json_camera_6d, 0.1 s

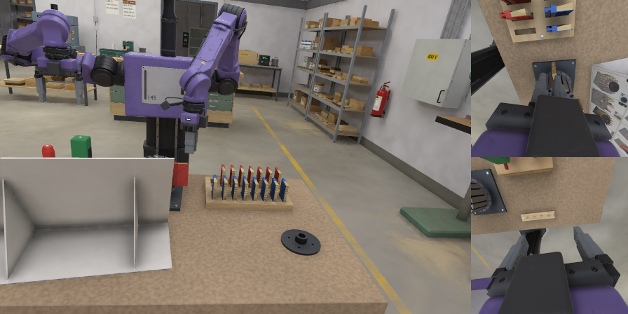R -544 -181 949, -10 93 36, -98 -2 -21, 94. L -144 -28 980, -12 93 36, -17 33 -93, 17. Base. Camera 515, 10 -93 -36
{"right": {"position": [-0.544, -0.181, 0.949], "rotation": [0.187, 0.368, -0.911, -0.977, -0.025, -0.210], "gripper": 0.094}, "left": {"position": [-0.144, -0.028, 0.980], "rotation": [0.979, 0.168, -0.115, -0.166, 0.335, -0.927], "gripper": 0.017}, "base": [0.000, 0.000, 0.000]}

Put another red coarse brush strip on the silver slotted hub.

{"right": {"position": [-0.543, -0.182, 0.949], "rotation": [0.187, 0.368, -0.911, -0.977, -0.027, -0.211], "gripper": 0.094}, "left": {"position": [-0.097, -0.034, 1.009], "rotation": [0.747, 0.322, -0.581, -0.654, 0.204, -0.728], "gripper": 0.027}, "base": [0.000, 0.000, 0.000]}
